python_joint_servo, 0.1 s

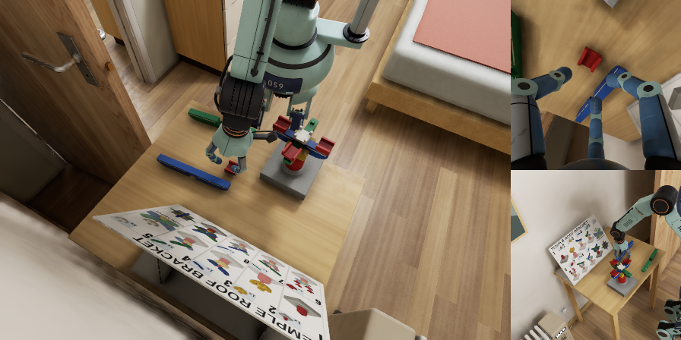R joints 4 27 105 -12 41 16, 456 -70 88, -3 -14 -99, 98 -18 -1, 46, tips 0 -43 147, 21 12 147, -22 13 147. Torso joints 242. Camera 822 60 709, -49 -8 -87, -24 97 5
arm.servo_j([0.070, 0.474, 1.831, -0.209, 0.707, 0.274])
arm.gripper.move(0.046)
arm.move_thumb(0.000, -0.043, 0.147)
arm.move_index(0.021, 0.012, 0.147)
arm.move_middle(-0.022, 0.013, 0.147)
torso.move(0.242)

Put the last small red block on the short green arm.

arm.servo_j([0.059, 0.517, 1.834, -0.266, 0.669, 0.330])
arm.move_middle(-0.021, 0.013, 0.147)
